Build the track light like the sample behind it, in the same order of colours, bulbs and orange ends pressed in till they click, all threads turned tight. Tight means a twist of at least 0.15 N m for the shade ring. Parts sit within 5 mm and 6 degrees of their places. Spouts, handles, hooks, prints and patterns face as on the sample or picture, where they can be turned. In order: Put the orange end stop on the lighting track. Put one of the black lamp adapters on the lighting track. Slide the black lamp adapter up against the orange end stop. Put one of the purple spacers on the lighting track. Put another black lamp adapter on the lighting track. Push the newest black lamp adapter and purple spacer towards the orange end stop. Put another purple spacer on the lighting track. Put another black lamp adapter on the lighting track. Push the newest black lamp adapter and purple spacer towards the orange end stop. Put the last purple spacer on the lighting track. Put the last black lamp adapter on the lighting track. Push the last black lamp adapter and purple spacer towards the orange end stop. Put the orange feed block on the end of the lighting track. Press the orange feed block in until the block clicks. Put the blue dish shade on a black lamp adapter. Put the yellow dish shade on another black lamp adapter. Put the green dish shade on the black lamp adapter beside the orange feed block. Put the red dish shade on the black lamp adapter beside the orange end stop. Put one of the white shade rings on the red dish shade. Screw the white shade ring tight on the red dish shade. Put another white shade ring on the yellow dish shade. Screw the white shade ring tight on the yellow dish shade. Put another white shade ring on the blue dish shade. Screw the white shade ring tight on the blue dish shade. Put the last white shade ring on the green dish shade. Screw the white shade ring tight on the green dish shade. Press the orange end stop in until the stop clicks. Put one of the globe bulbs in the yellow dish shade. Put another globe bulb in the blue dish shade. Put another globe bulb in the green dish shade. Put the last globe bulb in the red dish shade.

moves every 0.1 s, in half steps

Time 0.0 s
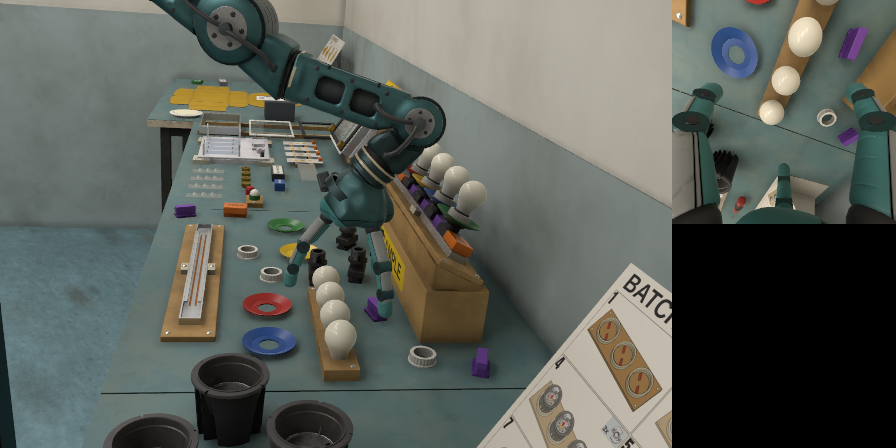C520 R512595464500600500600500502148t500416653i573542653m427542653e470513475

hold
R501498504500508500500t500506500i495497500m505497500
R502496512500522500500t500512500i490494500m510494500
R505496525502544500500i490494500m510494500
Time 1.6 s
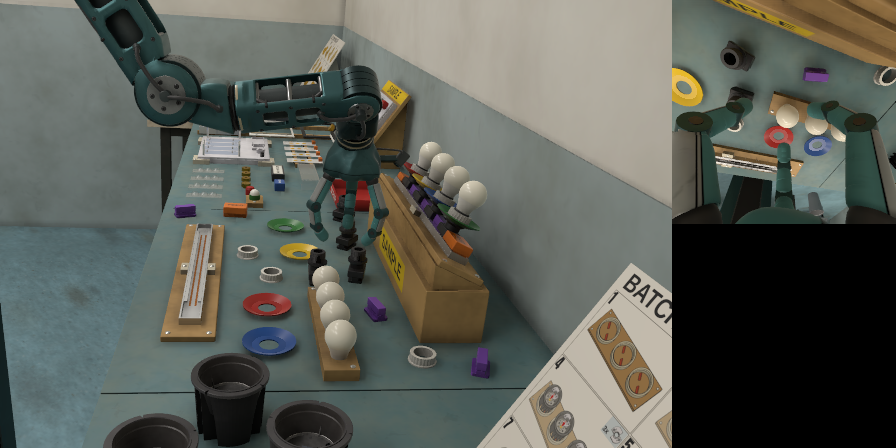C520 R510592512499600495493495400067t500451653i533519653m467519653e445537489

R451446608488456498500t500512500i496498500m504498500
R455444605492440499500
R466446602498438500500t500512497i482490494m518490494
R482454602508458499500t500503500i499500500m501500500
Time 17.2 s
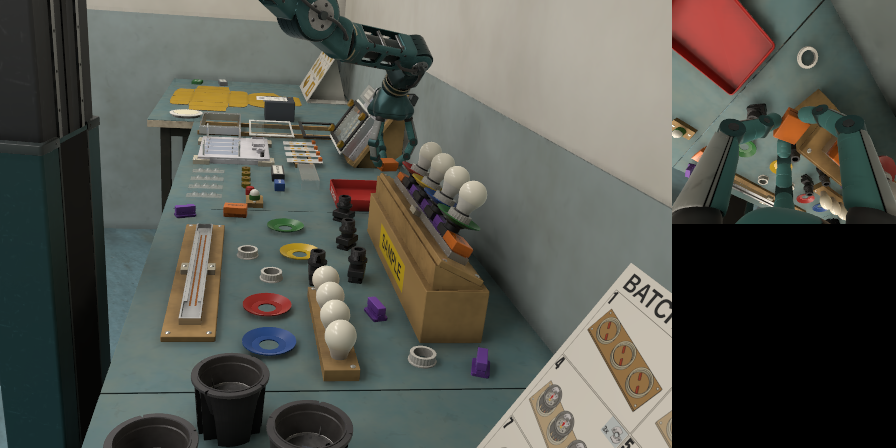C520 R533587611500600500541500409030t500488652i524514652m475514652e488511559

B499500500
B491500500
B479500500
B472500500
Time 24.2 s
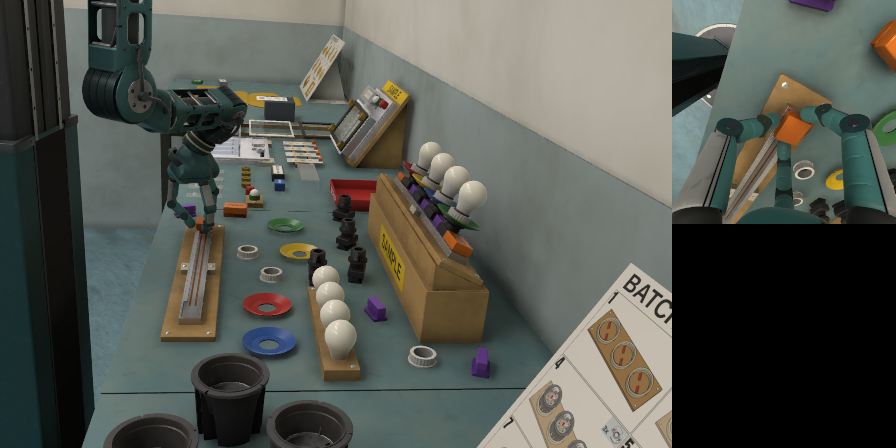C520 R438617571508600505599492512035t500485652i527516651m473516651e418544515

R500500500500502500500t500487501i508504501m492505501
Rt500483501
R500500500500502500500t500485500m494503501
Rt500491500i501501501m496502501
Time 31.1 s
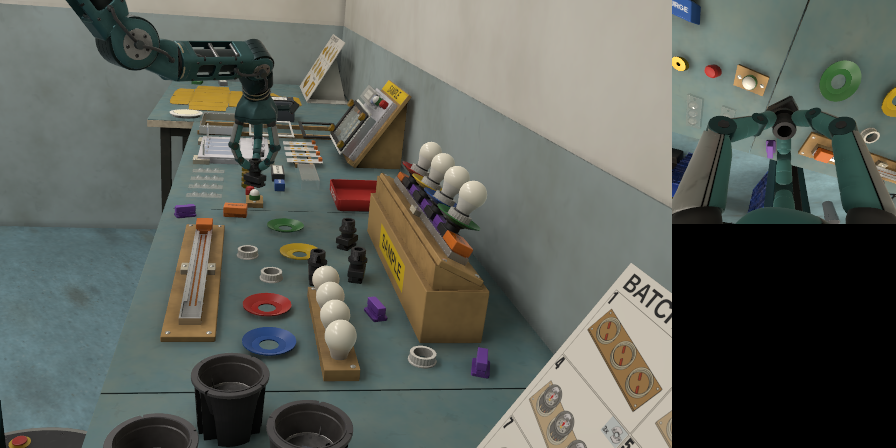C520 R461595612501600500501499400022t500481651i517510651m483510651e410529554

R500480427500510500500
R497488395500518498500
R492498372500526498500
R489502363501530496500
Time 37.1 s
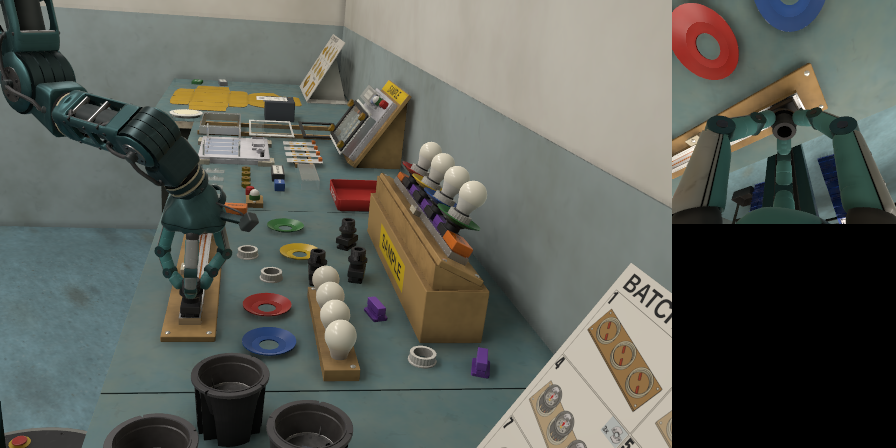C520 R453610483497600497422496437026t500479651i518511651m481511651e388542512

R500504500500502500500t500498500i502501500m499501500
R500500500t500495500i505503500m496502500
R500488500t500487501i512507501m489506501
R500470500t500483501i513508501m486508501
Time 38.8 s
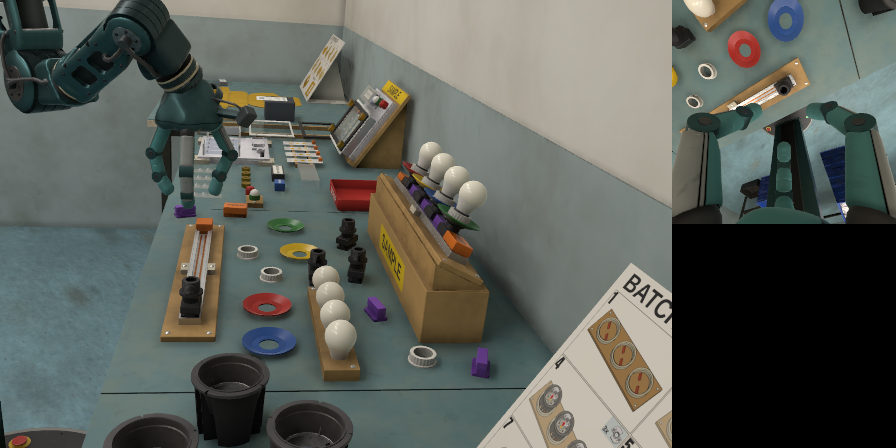C520 R452572483500600500421500439059t500462652i533519652m467519652e391541509

R502506500
R500518500e500518500
R500534500e500536500
R500546500e500546500
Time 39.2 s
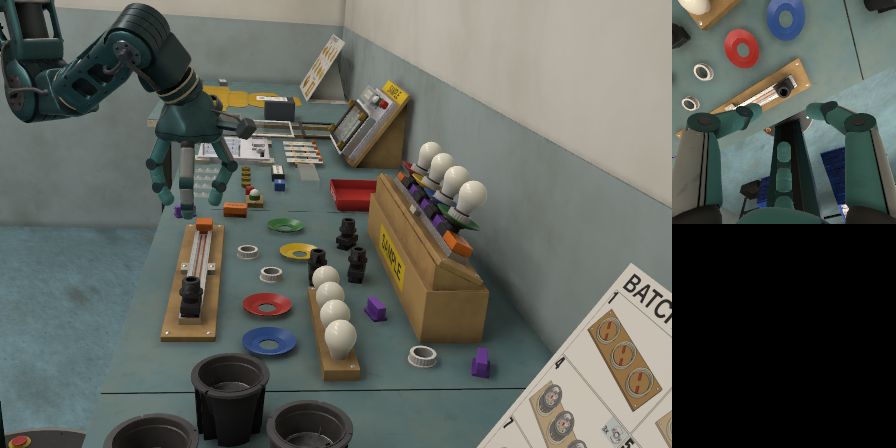C520 R452577483500600500421500439059t500462652i533519652m467519652e390545509

R502554500e498546502
R500552500e498544502
R500544500e498542502
R500540500e500540500
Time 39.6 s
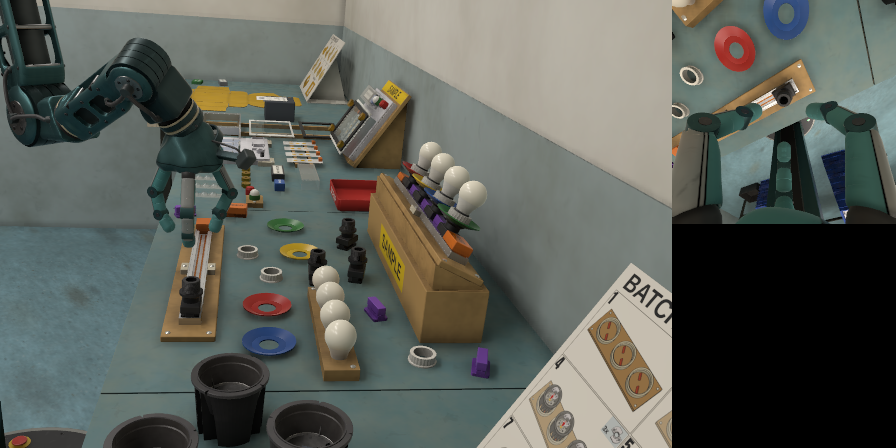C520 R453588483500600500421500439059t500462652i533519652m467519652e390554509

R500540500e500542500
R500542500e500544500
R500542500e500544500
R500542500e500544500
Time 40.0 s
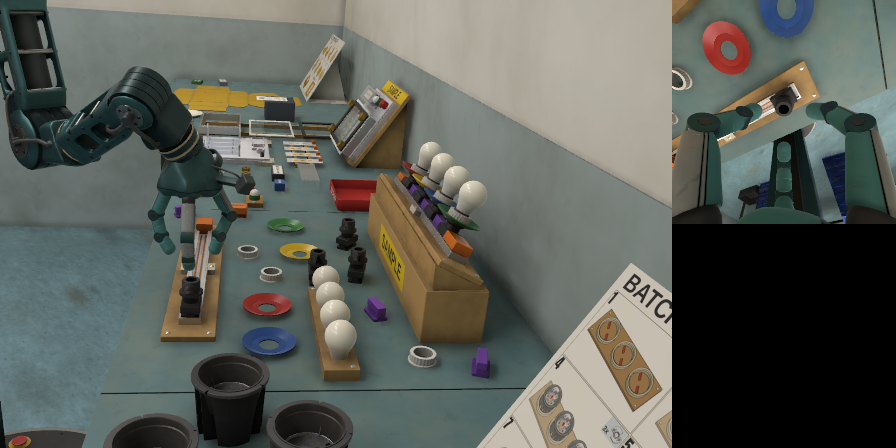C520 R453597483500600500421500439059t500462652i533519652m467519652e390563509

R500540500e500544500
R500534500e502542498
R500522500e502534498
hold
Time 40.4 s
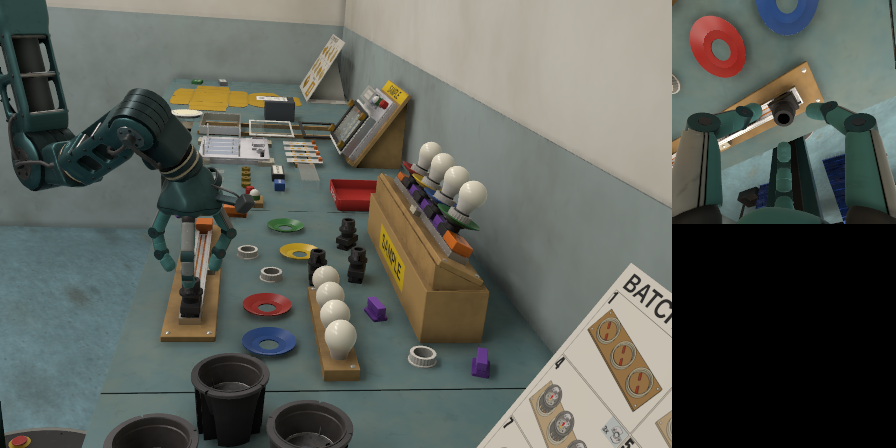C520 R453603483500600500421500439059t500462652i533519652m467519652e391572509

hold
hold
hold
hold
R500518500
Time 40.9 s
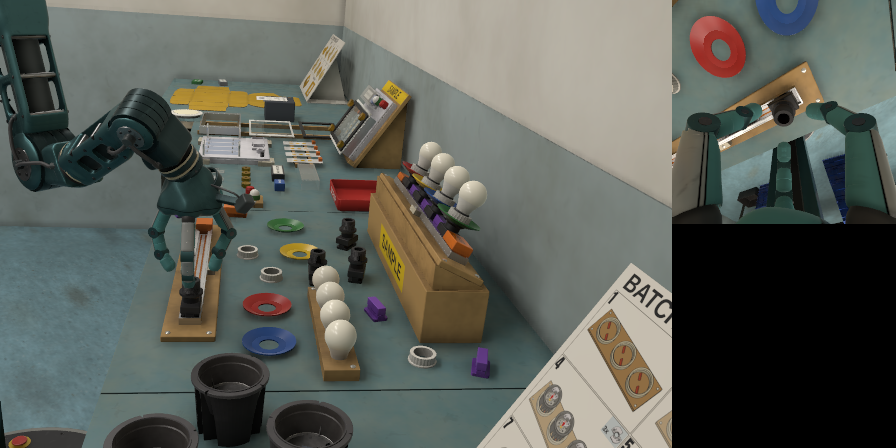C520 R452603483500600500421500439059t500462652i533519652m467519652e391572509

R500536500
R500552502
R499558504
R496548516
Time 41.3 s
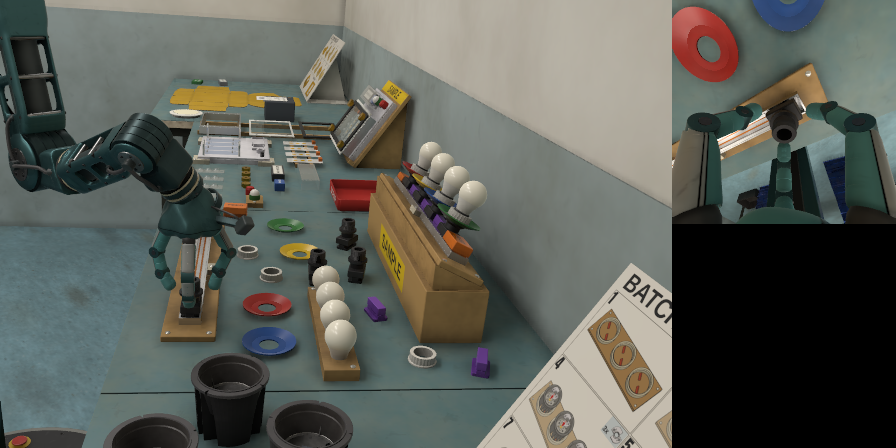C520 R452613483500600500421500439059t500462652i533519652m467519652e388573511

R494528529500498500500
R491512551500496500500
R488502573500494500500
R483502593500494500500i493496499
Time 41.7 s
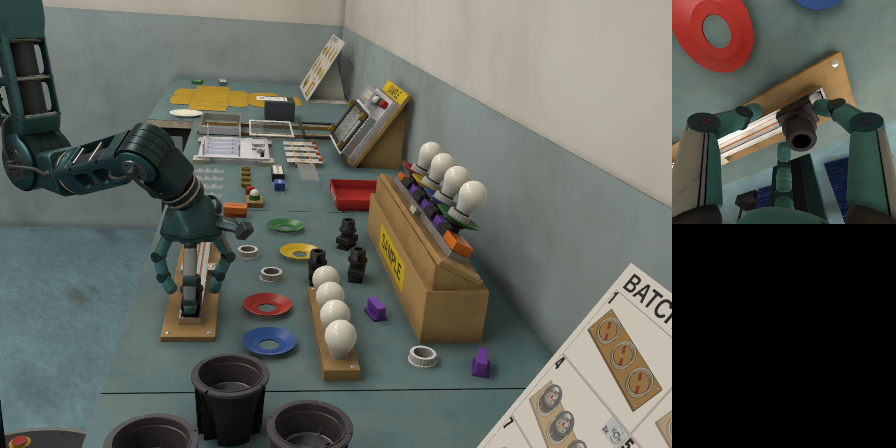C520 R451616492500600499422500437066t500462652i542524653m467519652e383574516

R482504600502492500500i489494499
R482504602502492500500i485492498
R482502602504492501500i483490498
R482502600504492501500i481489497
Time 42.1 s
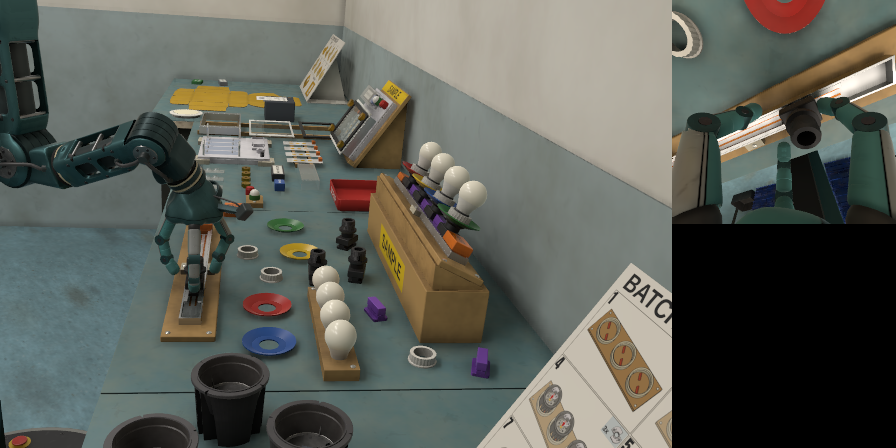C520 R448616512500600498425499433068t500462652i544525653m467519652e375575522

R482502600504492501500i479488497
R482502602504492501500i478487496
R482502602504492501500i478487496
R482504602504492503500i478488495
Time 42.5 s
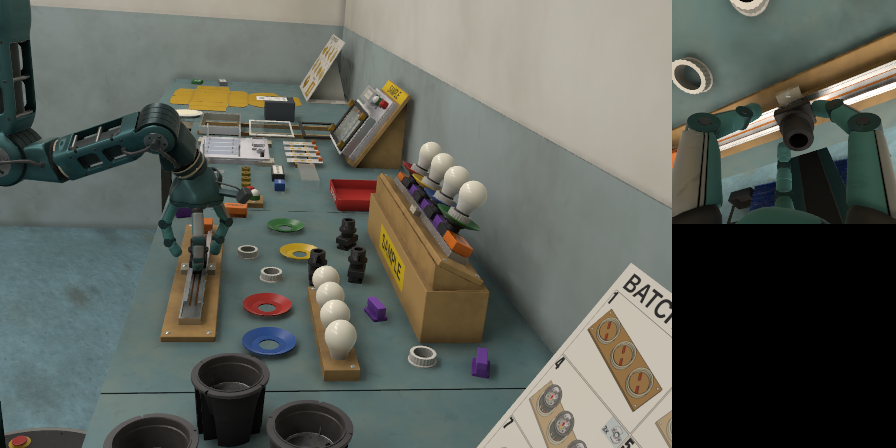C520 R445616531501600499429499430063t500462652i537522653m467519652e368575524

R482502602504492501500i480488495
R482502600504494501500i481489495
R482502600504494501500
R483502595504492503500
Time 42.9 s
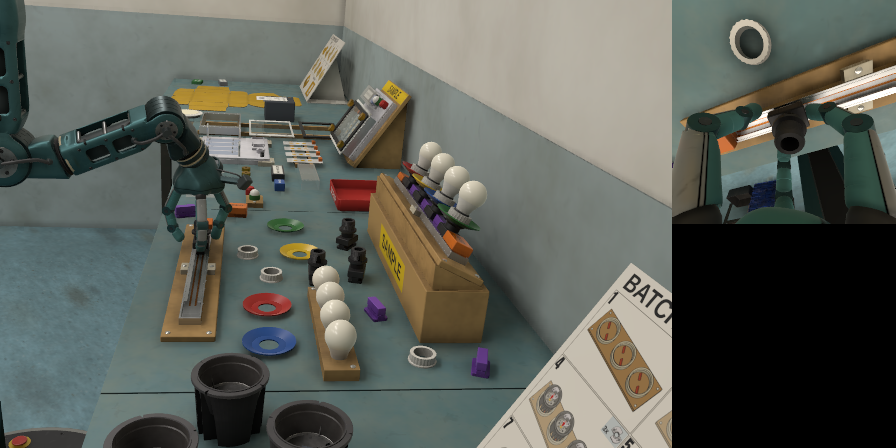C520 R442616550501600499432499426058t500462652i531518652m467519652e368575522

R484500587i486492495
R487500567502496500500
R490500545i489493496
R492500525504498501500i490494497
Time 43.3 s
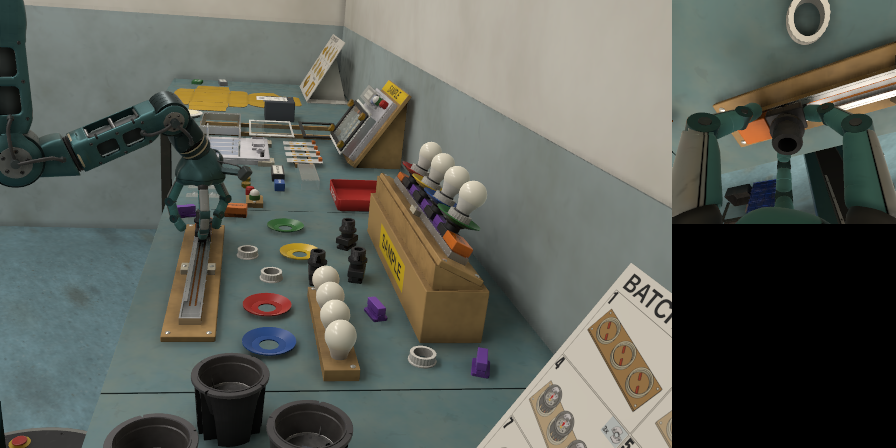C520 R440616563501600498435499424058t500461652i531518652m467519652e371575523

Ri489494497
hold
Rt500501500
hold
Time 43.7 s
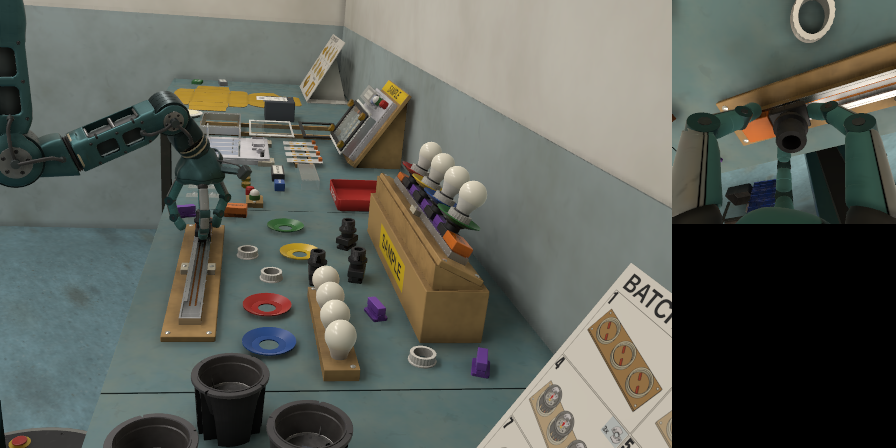C520 R440616563501600499435500424060t500461652i533519652m467519652e371575523

hold
R499500492t500500501i493496499m502499500
R502498474t500500501i498499500m504498500
R501482478t500501500i501501500
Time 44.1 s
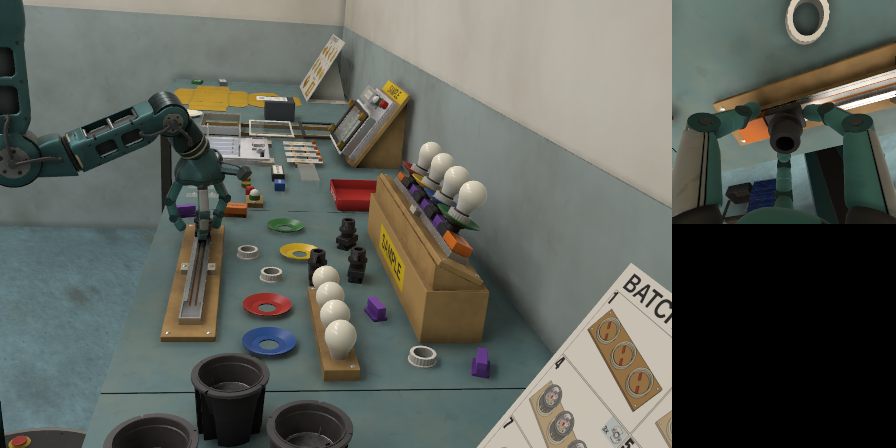C520 R440616561500600500435500424057t500460653i529517652m469518652e370575522

R501462490t500501499m504498500
R500438498m504498500
R500426502500496500500m504498500
R499440522500484500500t500501500i499500500m501500500
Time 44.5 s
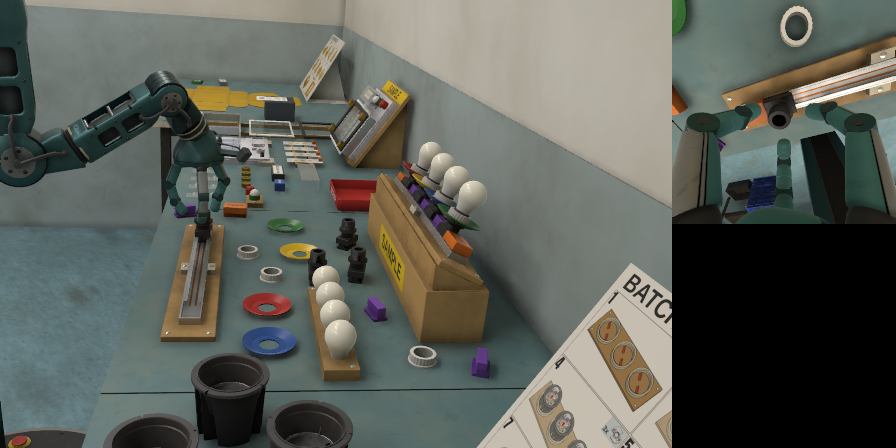C520 R440605560501600501436501423055t500461652i532519652m473516652e373575524

R496464544498470502500t500507498i492495498m506496497
R494488570498448502500t500502500i499499500m501499500
R490506589500430500500t500506501i497498501m501499501
R480518600502420500500t500503501i498499501
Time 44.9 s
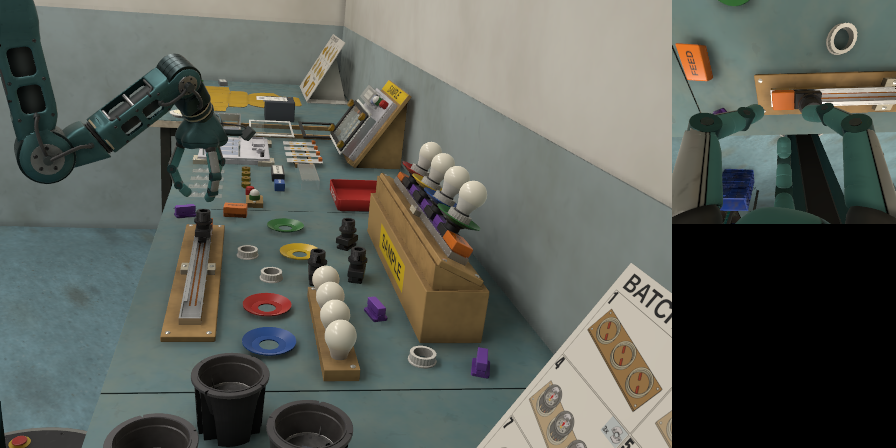C520 R439601574501600499466500406048t500464652i529517652m476514652e382574529

R470524601502416502500t500504501
R456526595500416502500t500505500i496498500
R446528583502420500500t500508497i491495497m510494496
R449536564502436500500t500503499i499499500m500500499
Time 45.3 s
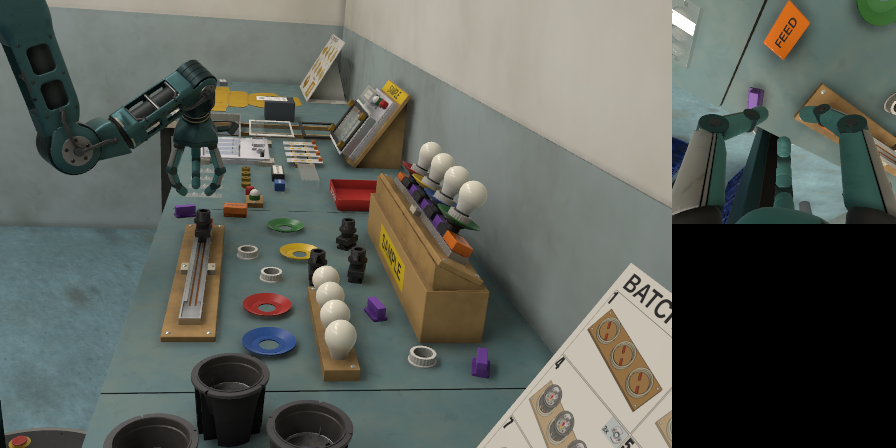C520 R431606593500600499526499403040t500471652i525514652m477514652e388573537

R459540545502454500500i500500501m499501500
R477534523502474502500
R491522509t500499501
R500512502
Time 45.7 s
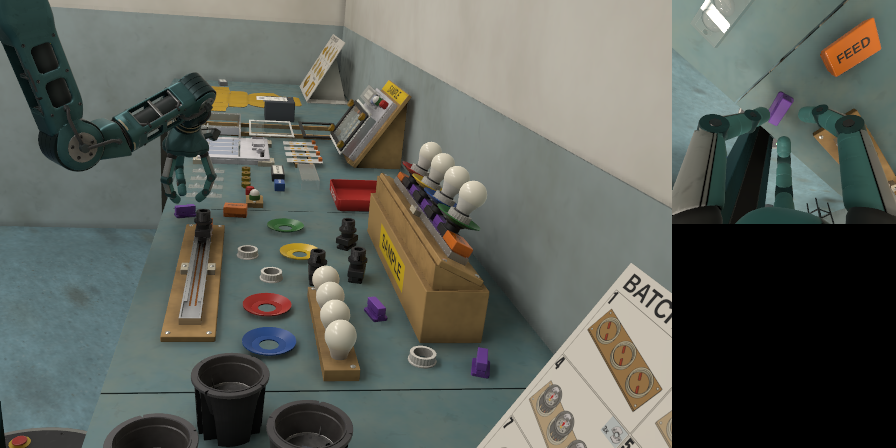C520 R425613600500600500547500412040t500472652i525514653m476514652e388572539

R500504500
hold
hold
hold
R500512498500500498500
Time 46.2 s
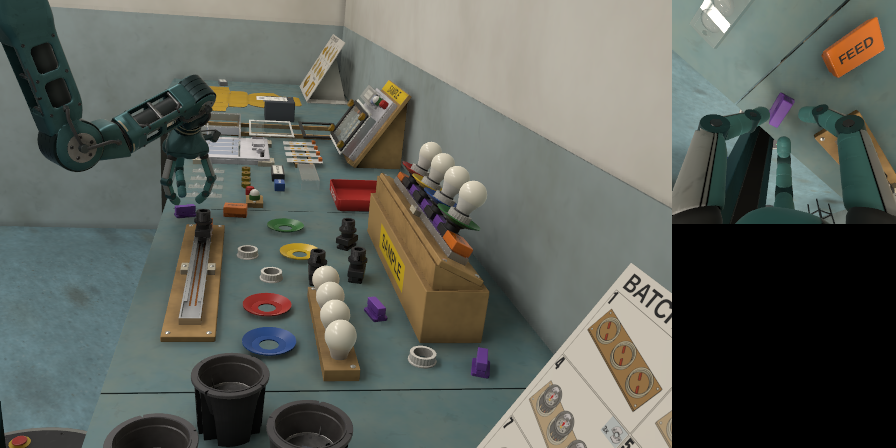C520 R425613600500600500546500411040t500472652i525514653m476514652e388572539

R500524498
R500528498
R500524500
R500514500
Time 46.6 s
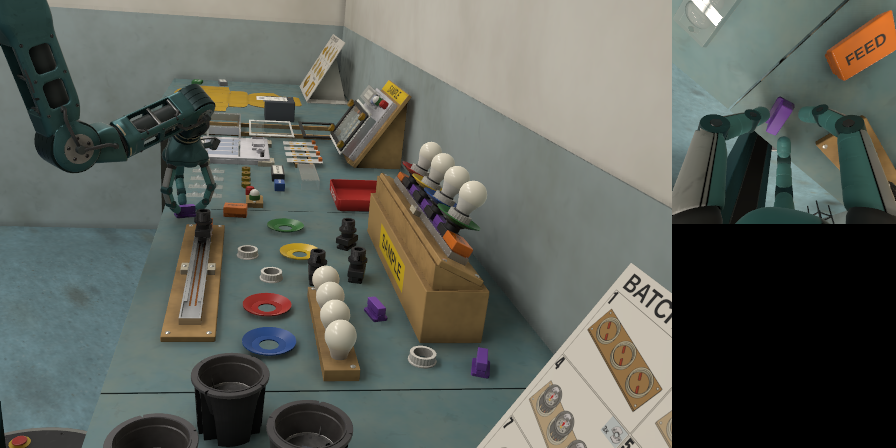C520 R425619600500600500546500411040t500472652i525514653m476514652e387573538

hold
R500500500
hold
Rt500503500i497498499m502499500
Rt500508500i492495500m507496500
Rt500512500i489494500m510494500
